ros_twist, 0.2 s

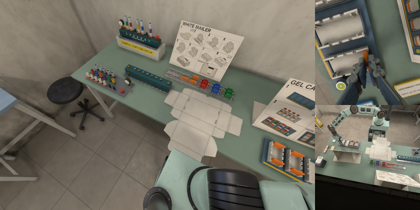R 406 -561 62, -1 1 -100, 100 -5 -1, 7. Base. Camera -22 169 702, 45 25 -86, 48 -88 0

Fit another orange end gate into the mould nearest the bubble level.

twist: {linear: {x: 0.000, y: 0.000, z: 0.015}, angular: {x: -0.02, y: -0.01, z: 0.04}}
gripper: {position: 0.017}
cmd_vel: {linear: {x: 0.000, y: 0.000}, angular: {z: 0.00}}
